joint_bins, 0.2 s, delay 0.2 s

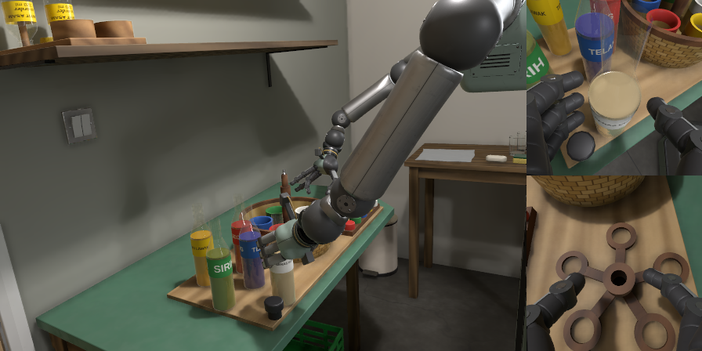R joints 56 40 -91 62 -36 30 120, 577 -165 90, 9 73 -68, 99 -13 -1, 58, tips 0 -39 145, 23 103 129, 0 37 147, -23 102 130. L joints 39 84 -97 91 14 26 151, 464 437 152, 61 -55 -57, -67 -74 0, 63, tips 0 43 145, 23 -38 147, 0 -38 147, -23 -38 147. Torso joints 919. Camera 106 1218 564, 43 -86 -26, -90 -42 -9

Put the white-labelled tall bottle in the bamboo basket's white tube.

128 128 128 127 128 128 128 117 128 128 128 128 128 128 128 128 128 128 128 128 128 128 128 128 128 128 128 99 128 126 128 128 130 128 128 130 128 128 130 128 128
